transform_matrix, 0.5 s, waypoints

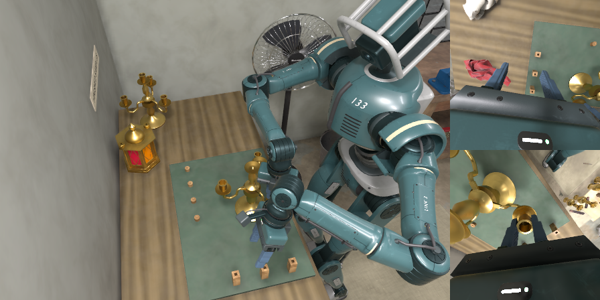R 374 124 187, 1 -1 -100, -85 52 -2, 27. L 498 335 273, 31 8 -95, -11 -99 -11, 66. Base. Camera 652 745 1081, -14 -69 -72, -97 23 -3
right matrix: -0.520 -0.854 0.011 0.374 -0.854 0.520 -0.014 0.124 0.006 -0.017 -1.000 0.187; gripper: 0.027
left matrix: 0.944 -0.107 0.313 0.498 -0.137 -0.988 0.075 0.335 0.301 -0.114 -0.947 0.273; gripper: 0.066
base: 0.000 0.000 0.000

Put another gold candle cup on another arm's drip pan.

right matrix: -0.520 -0.854 0.011 0.374 -0.854 0.520 -0.014 0.124 0.007 -0.016 -1.000 0.182; gripper: 0.016
